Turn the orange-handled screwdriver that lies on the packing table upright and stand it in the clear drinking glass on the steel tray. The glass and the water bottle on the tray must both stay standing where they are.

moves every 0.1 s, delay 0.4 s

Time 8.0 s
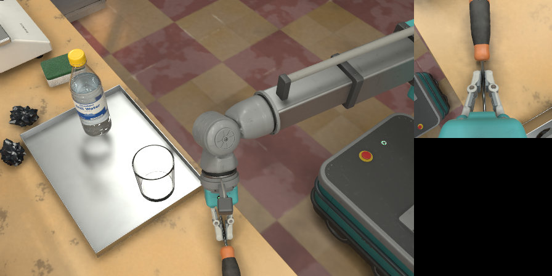C553 R506698340508582443401500486005e525658379

R500470500e500478504
R500472500e500478503
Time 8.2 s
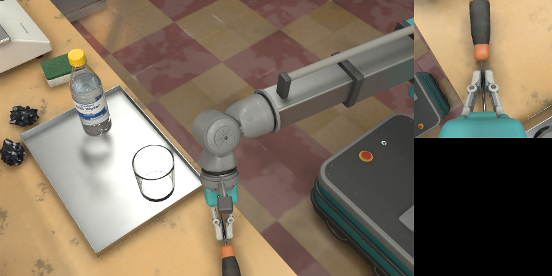C553 R506697340508582443401500486005e525657379

R500472500e500478502
R500473500e500478501
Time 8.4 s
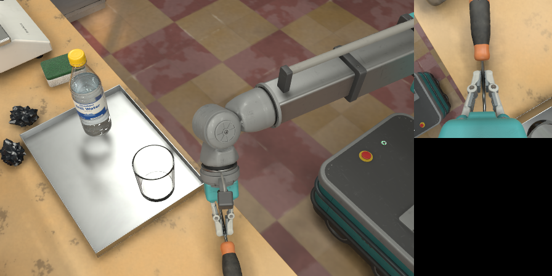C553 R506692340508582443401500486005e525652379

R500472500e500478501
R501473500e500478501
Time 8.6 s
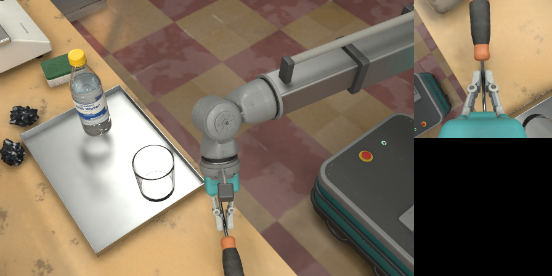C553 R506687340508581442401500486005e524647380

R500474501e500478501
R500473501e500478501
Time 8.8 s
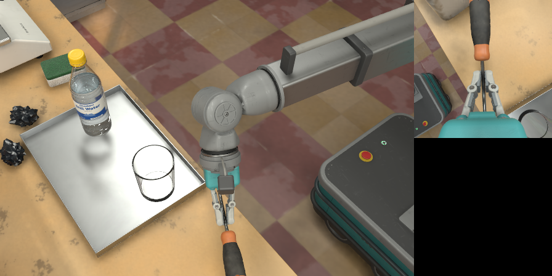C553 R506682340508581442401500486005e524642380

R500472500e500478501
R500473500e500478500
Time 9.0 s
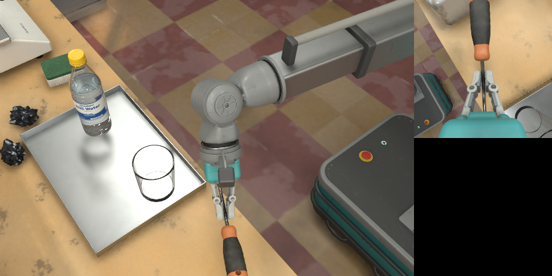C553 R506677340508581442401500486005e524637380

R500473500e500478500
R500474500e500478500
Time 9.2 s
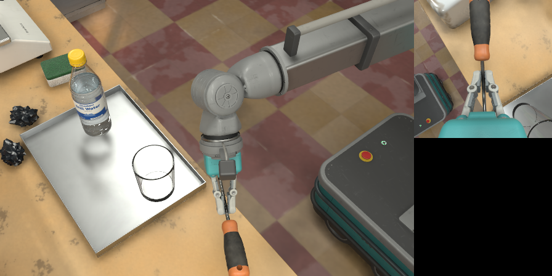C553 R506672340508581442401500486005e525632380

R500474500e500478500
R500476500e500478499
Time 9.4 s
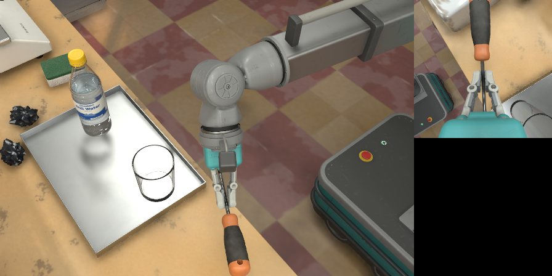C553 R506667340508581442401500486005e524627380

R500481500e500480498
R500488500e500488499
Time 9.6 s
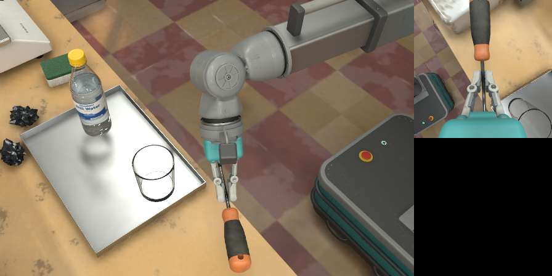C553 R506662340508581442401500486005e524622380

hold
hold
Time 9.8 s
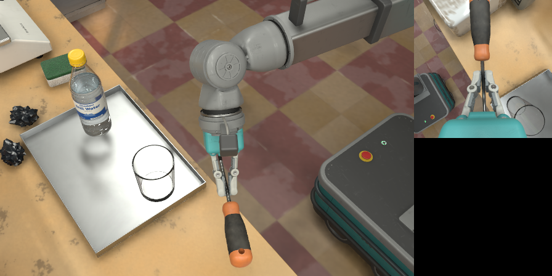C553 R506657340508581442401500486005e524617380

hold
hold
